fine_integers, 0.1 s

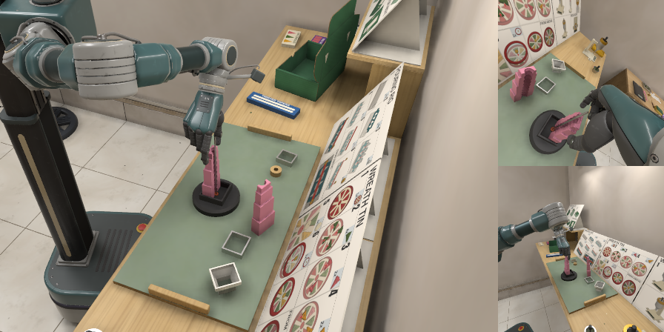R 454 -236 181, 4 -1 -100, -30 -95 0, 38, tips 15 10 124, 15 83 125, 6 44 74, -10 40 65, -22 40 58. Base. Camera 543 -1042 891, 0 73 -68, 100 3 3
45444,-23560,18140,30991,-4782,579,3825,1511,1026,12444,1535,8340,12522,613,4362,7390,-1003,4012,6516,-2182,3984,5839,0,0,0

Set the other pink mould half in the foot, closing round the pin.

45591,-23645,19740,30977,-4848,635,3802,1441,1055,12447,1555,8385,12498,594,4354,7366,-1007,4026,6519,-2163,3990,5860,7,-7,0
